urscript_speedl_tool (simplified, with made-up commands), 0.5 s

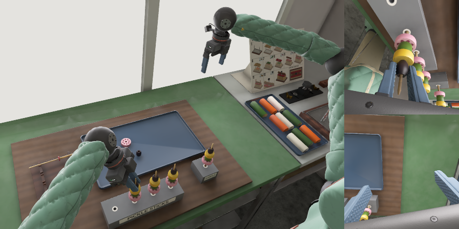R 252 611 1000, 0 100 0, 73 0 69, 110. L -27 771 486, 50 86 -7, 14 0 99, 20. Base. Camera 1809, 8 67 73, 99 -12 0

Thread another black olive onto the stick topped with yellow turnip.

right: speedl(in_tool([0.001, 0.000, 0.001, 0.00, 0.00, 0.00]), a=5)
right: rq_move(0)
left: speedl(in_tool([-0.001, 0.001, -0.002, 0.00, -0.01, 0.00]), a=5)
left: rq_move(172)
set_base([0.000, 0.000, 0.000])
